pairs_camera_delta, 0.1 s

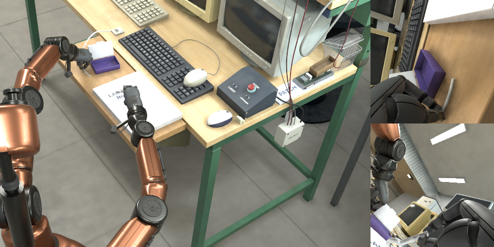R -206 -109 1943, -26 -24 93, -7 -96 -27, 0, tips 13 32 104, 14 47 105, 6 37 53, -8 36 47. L -388 -213 2129, -24 40 88, -86 34 -39, 0, tips 12 -36 105, 14 -46 106, 5 -37 62, -8 -34 56. Camera 1399, 8 -70 -71

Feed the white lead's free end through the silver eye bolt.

R: position x=+0 y=+0 z=+1 thumb thumb_x=+1 thumb_y=+7 thumb_z=-2 index index_x=+1 index_y=-7 index_z=-2 middle middle_x=+0 middle_y=+0 middle_z=+0 ring ring_x=+0 ring_y=+0 ring_z=+0 | L: position x=-1 y=+2 z=+3 rotation rx=-0.2 ry=+0.0 rz=+0.0 thumb thumb_x=+2 thumb_y=-13 thumb_z=-5 index index_x=+3 index_y=+15 index_z=-5 middle middle_x=+0 middle_y=+0 middle_z=-3 ring ring_x=+0 ring_y=+0 ring_z=-3
